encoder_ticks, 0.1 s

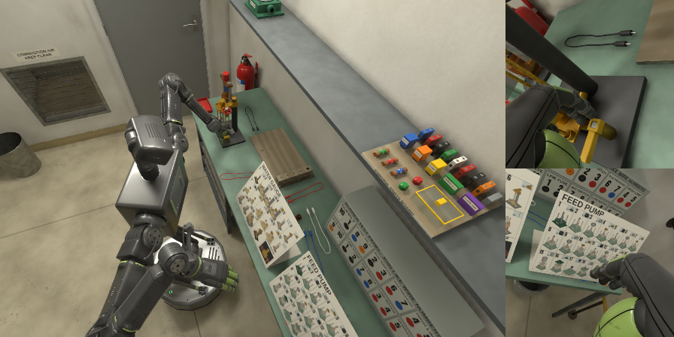R joints 32 96 13 137 -80 91 -132, 304 -313 1206, 0 0 -100, 100 1 0, 96, tips 15 -12 123, 21 106 124, 4 106 125, -13 107 122, -28 104 102. L joints 37 116 -84 125 32 -54 121, 211 584 912, -1 2 -100, -31 -95 -2, 68, tips 15 -7 124, 24 -89 126, 7 -90 127, -10 -41 66, -21 -39 59. Torso joints 469. Base. Camera 395 -549 2114, 0 60 -80, 100 6 4
2413,3136,2193,3609,1135,3086,544,96,15,-12,123,21,106,124,4,106,125,-13,107,122,-28,104,102,2468,3362,1094,3474,2412,1437,3424,68,15,-7,124,24,-89,126,7,-90,127,-10,-41,66,-21,-39,59,469,0,0,2048

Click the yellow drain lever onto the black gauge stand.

2412,3138,2193,3609,1135,3085,544,96,15,-12,123,21,106,124,4,106,125,-13,107,122,-28,104,102,2466,3376,1109,3478,2438,1443,3403,65,15,-7,124,24,-87,125,6,-87,126,-10,-41,65,-21,-39,59,469,0,0,2048
